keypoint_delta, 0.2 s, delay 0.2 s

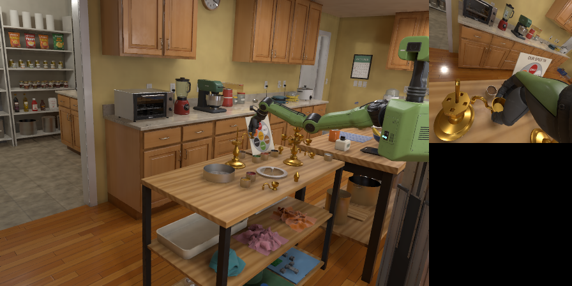R 257 431 1885, -13 99 -5, -13 4 99, 29, tips 16 23 124, 24 67 125, 6 68 125, -10 43 56. Base. Camera 640, 1 26 97, 100 -5 0

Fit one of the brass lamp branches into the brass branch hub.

R496501500499500515501499485t500513497i499493498m500493498r500499500 B500500500
